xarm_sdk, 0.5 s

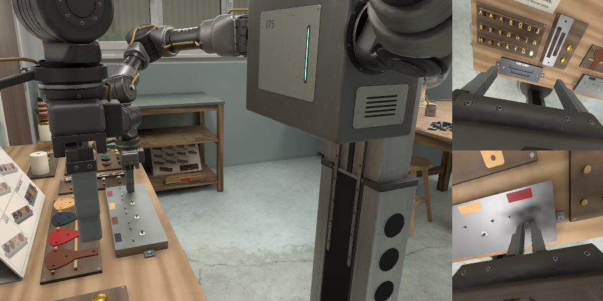R 403 -391 26, 1 0 -100, -4 -100 0, 14. L 535 249 273, 0 0 -100, 0 -100 0, 110. Base. Camera 539 655 450, -38 -88 -29, -92 39 1
right.set_servo_cartesian([402.8, -390.6, 26.3, -179.9, -0.4, -2.5])
right.set_gripper_position(107)
left.set_servo_cartesian([535.2, 248.9, 272.5, 180.0, 0.0, 0.0])
left.set_gripper_position(850)
base.move(0.0, 0.0, 0.0)

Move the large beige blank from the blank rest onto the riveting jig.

right.set_servo_cartesian([439.7, -386.6, 49.9, -179.9, -0.4, -2.5])
right.set_gripper_position(324)
left.set_servo_cartesian([535.3, 249.1, 272.5, 180.0, 0.0, 0.0])
